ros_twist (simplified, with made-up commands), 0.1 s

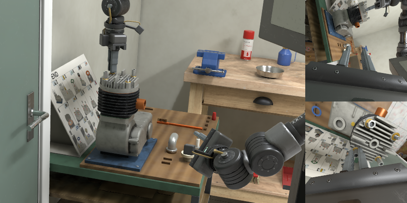R 645 -222 1119, 0 0 -100, -8 100 0, 12. L 536 225 1031, 1 -100 -9, -53 -8 84, 30. Base. Camera 1110 1360 1542, -35 -89 -31, -94 34 8

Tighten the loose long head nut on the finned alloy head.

right_twist: {linear: {x: 0.000, y: 0.000, z: 0.000}, angular: {x: 0.00, y: 0.00, z: -2.04}}
right_gripper: {position: 0.000}
left_twist: {linear: {x: 0.000, y: 0.000, z: 0.000}, angular: {x: 0.00, y: 0.00, z: 0.00}}
left_gripper: {position: 0.030}
cmd_vel: {linear: {x: 0.000, y: 0.000}, angular: {z: 0.00}}
